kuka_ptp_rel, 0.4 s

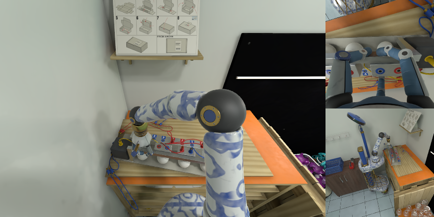R joints -1 27 43 110 -22 52 7, 402 254 999, -1 1 -100, 68 73 0, 51, tips 0 -29 144, 14 -8 136, -44 33 147. Torso joints 573. Base. Head 0 40. Camera 25 155 1607, 76 0 -64, 0 -100 0

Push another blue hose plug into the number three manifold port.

PTP_REL {A1 -0.03, A2 0.06, A3 -0.02, A4 -0.06, A5 -0.03, A6 0.02, A7 0.01}
GRIP(36.3)
